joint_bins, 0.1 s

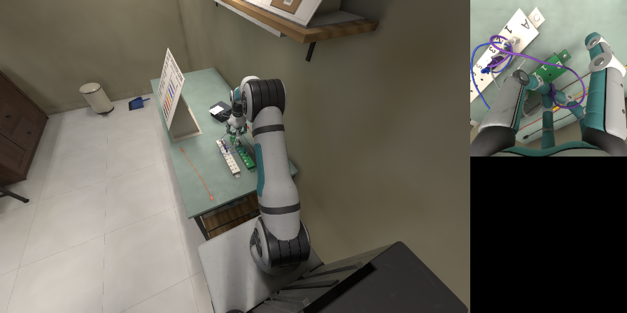R joints 16 45 80 2 53 78, 674 -168 73, 3 2 -100, -9 -100 -2, 3, tips 0 -10 133, 89 -29 145, 6 11 134, -5 4 130, -89 -29 145. Torso joints 640. Base. Head -25 51. Camera 12 154 780, 57 -27 -78, -42 -91 0

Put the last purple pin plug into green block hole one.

126 129 128 124 127 132 0 128 128 128 128 128 128 128 128 128 128 128 128 128 128 128 128 128 128 128 128 128
